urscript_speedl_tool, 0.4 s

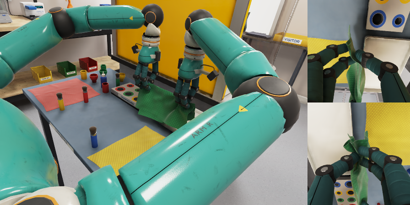R 124 306 539, 0 100 -1, -69 -1 -72, 0, tips 0 -7 145, 12 7 146, -12 7 146. L 1 310 660, 0 100 -1, 69 1 73, 1, tips 0 2 145, 12 -23 145, -12 -9 148. Base. Camera 470, 3 50 86, 100 -7 0

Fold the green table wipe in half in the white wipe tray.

speedl(in_tool([0.000, 0.000, 0.000, 0.00, 0.00, 0.00]), a=5) # right
rq_move(255) # right
set_thumb([0.000, 0.000, 0.000]) # right
set_index([0.000, 0.000, 0.000]) # right
set_middle([0.000, 0.000, 0.000]) # right
speedl(in_tool([0.000, 0.000, 0.000, 0.00, 0.00, 0.00]), a=5) # left
rq_move(255) # left
set_thumb([0.000, 0.000, 0.000]) # left
set_index([0.000, 0.000, 0.000]) # left
set_middle([0.000, 0.000, 0.000]) # left
set_base([0.027, -0.090, -0.001])
